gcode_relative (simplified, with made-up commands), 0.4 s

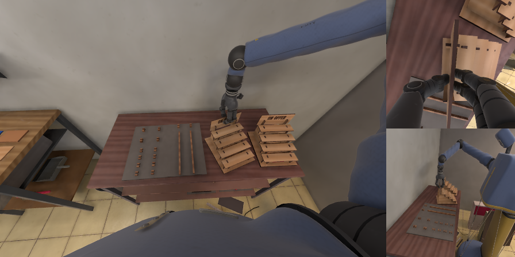R 663 -237 204, -6 -2 -100, -94 -34 7, 0, tips 0 -12 176, 15 11 177, -15 11 177. Camera 132 -10 789, 62 -3 -78, -5 -100 0

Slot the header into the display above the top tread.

G91 G1 X-0.2 Y1.1 Z-9.5 A0.0 B0.0 C0.0 S0.0
